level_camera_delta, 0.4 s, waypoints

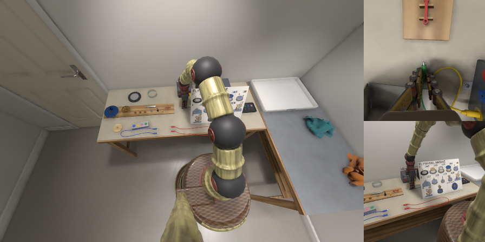R 23 902 608, 2 99 -10, -17 10 98, 10. Base. Camera 926, 0 89 45, 100 0 0

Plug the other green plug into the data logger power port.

R500494500500500500490 B500500500
